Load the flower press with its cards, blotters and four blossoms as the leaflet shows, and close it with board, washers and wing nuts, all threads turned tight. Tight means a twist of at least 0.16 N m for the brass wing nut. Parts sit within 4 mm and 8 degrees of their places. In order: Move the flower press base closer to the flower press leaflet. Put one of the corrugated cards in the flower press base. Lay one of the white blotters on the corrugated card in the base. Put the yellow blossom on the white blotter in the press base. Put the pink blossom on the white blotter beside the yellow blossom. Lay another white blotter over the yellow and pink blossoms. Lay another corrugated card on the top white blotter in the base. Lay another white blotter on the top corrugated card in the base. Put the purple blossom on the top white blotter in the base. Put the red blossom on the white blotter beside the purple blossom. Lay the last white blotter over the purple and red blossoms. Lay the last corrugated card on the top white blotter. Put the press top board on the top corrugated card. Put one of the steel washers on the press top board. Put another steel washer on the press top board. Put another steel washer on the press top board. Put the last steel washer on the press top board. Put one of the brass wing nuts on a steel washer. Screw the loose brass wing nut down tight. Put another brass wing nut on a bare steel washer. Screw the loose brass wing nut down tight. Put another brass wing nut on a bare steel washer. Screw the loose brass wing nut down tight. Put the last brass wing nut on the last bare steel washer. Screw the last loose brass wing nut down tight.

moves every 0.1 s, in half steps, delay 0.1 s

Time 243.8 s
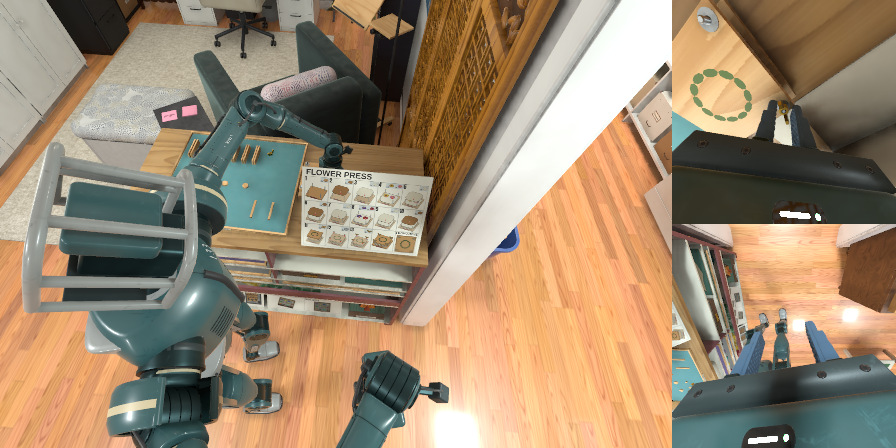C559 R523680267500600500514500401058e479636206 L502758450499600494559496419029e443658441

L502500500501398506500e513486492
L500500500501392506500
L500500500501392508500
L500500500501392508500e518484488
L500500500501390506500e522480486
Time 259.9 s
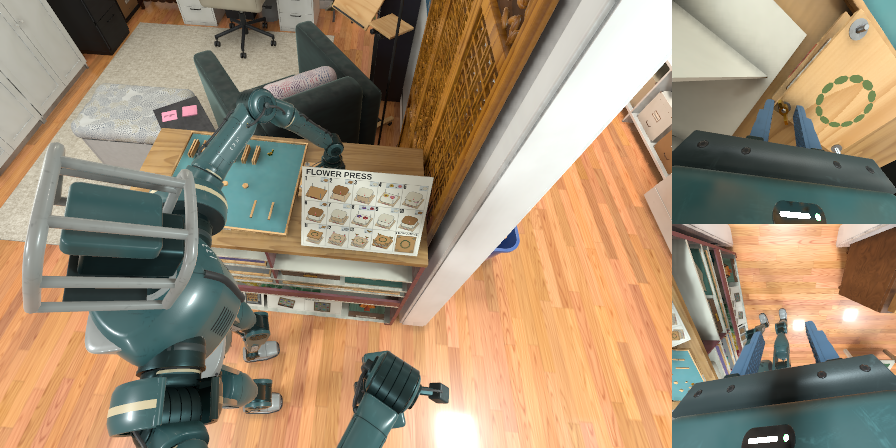C559 R523680267500600500514500401058e479636206 L502757450499600494467506594028e451650436

L500500500499550496500
L500500500499564496493
L500500500499568496500e491508506
L500500500499564496500
L500500500500540498500
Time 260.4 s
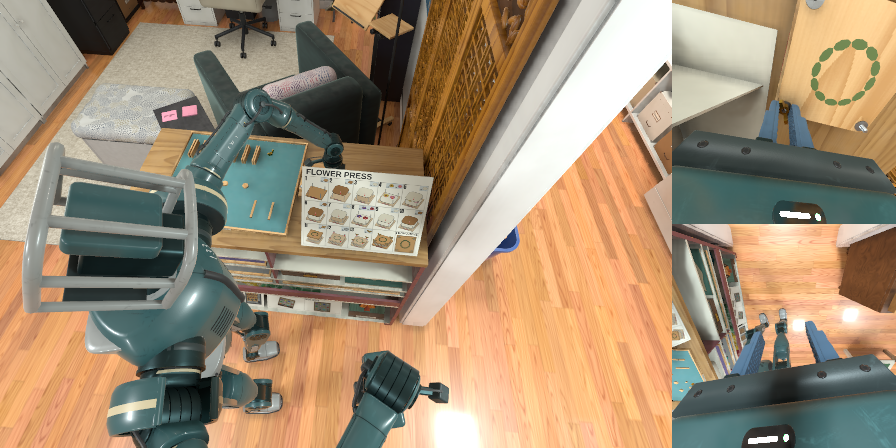C559 R523680267500600500514500401058e479636206 L502758450499600494523506597015e448653438

hold
hold
L500500500500522498500
L500500500499542496500
L500500500499548496500e493502503
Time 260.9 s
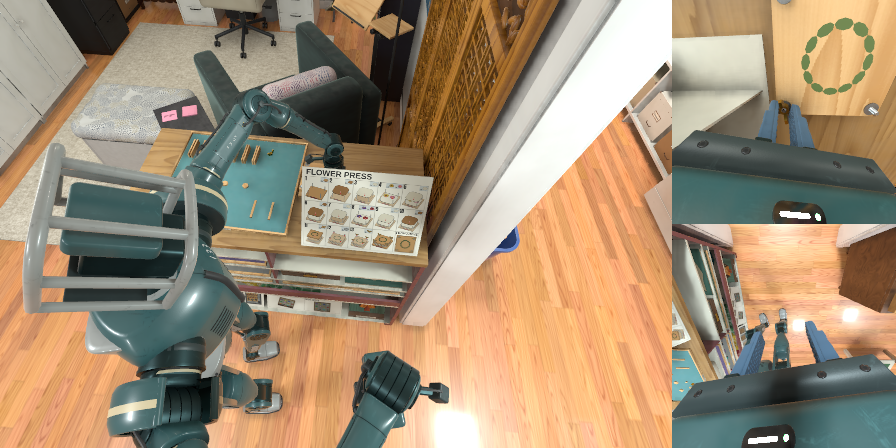C559 R523680267500600500514500401058e479636206 L502758450499600494543506590016e447654439

L500500500499546496497
L500500502500530498500
hold
hold
hold
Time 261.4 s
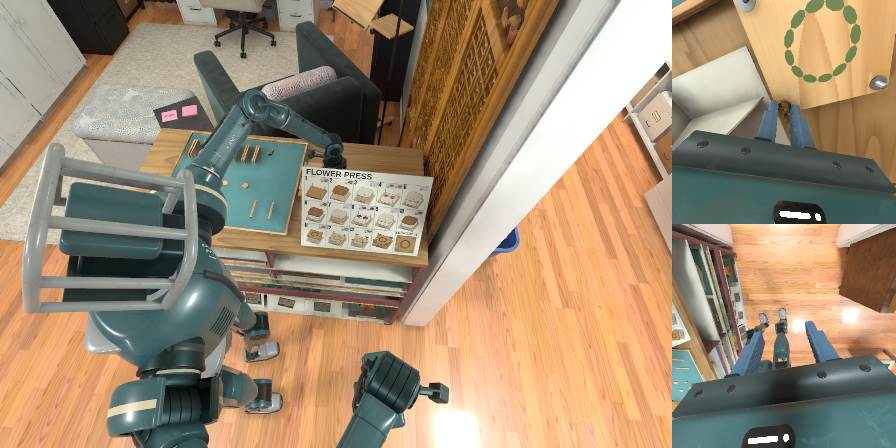C559 R523680267500600500514500401058e479636206 L502758450499600494562505579017e447654439

hold
L500500502500514498500
L500500502500526498500
L500500502500518498500
L502500500500508498505
hold
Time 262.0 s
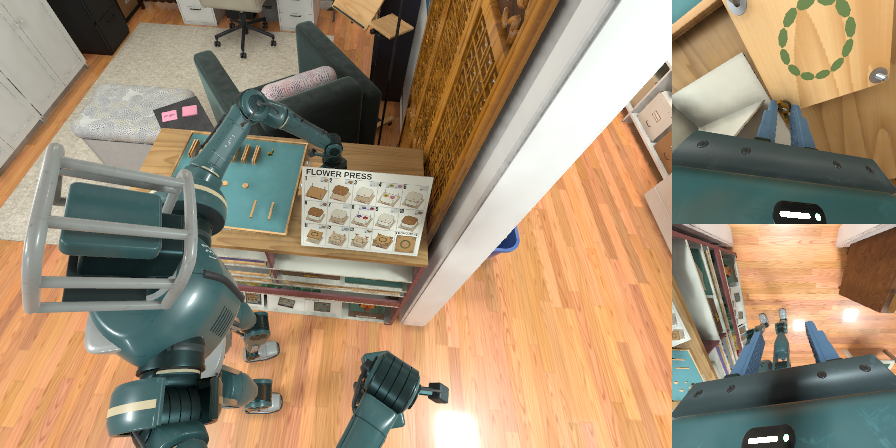C559 R523680267500600500514500401058e479636206 L501758450499600494570505571018e446655440

hold
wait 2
L504500499498490500510
L504498499498478500516
L502492500498476500500
L500482500500478502500
